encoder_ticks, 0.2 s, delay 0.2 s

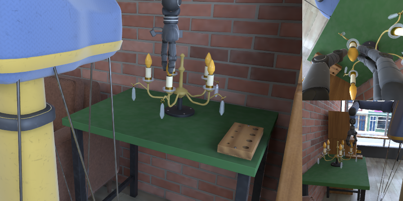R joints 99 33 -114 129 -72 -6 143, 552 -122 256, 0 -2 -100, 76 65 -1, 29, tips 0 -27 177, 15 24 178, -15 26 178. Torso joints 853. Base. Camera -544 -728 520, 80 51 -32, 54 -84 2
3177,2426,752,3517,1234,1984,3676,29,0,-27,177,15,24,178,-15,26,178,853,0,0,2048

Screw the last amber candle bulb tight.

3195,2423,732,3517,1252,1990,3175,35,0,-31,176,15,28,178,-15,28,178,851,0,0,2048
